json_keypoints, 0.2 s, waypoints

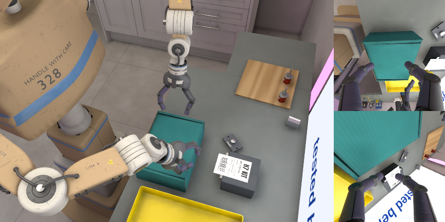R 508 -10 145, 36 48 -80, 22 79 57, 27, tips 0 -22 146, 0 21 146. L 382 136 172, 3 -34 -94, 100 10 0, 71, tips 0 44 146, 0 -44 147. Base. Camera 665 -408 985, -30 52 -80, 91 42 -7
{"right": {"points": [465.5, -67.4, 241.3, 503.1, -28.0, 131.8, 513.6, 8.9, 158.7], "thumb": [0.0, -22.3, 145.8], "index": [0.0, 21.2, 146.3]}, "left": {"points": [377.7, 176.5, 284.8, 427.1, 140.4, 171.8, 336.3, 131.5, 171.9], "thumb": [0.0, 44.1, 145.6], "index": [0.0, -43.7, 146.6]}, "base": [0.0, 0.0, 0.000]}

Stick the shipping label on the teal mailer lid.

{"right": {"points": [472.2, -40.8, 225.3, 520.9, -2.6, 119.8, 542.0, 26.6, 150.8], "thumb": [0.0, -22.9, 145.8], "index": [0.0, 21.4, 146.5]}, "left": {"points": [377.4, 176.2, 285.0, 426.8, 140.2, 172.1, 335.9, 131.2, 172.1], "thumb": [0.0, 44.2, 145.6], "index": [0.0, -44.0, 146.6]}, "base": [0.0, -0.1, 0.000]}
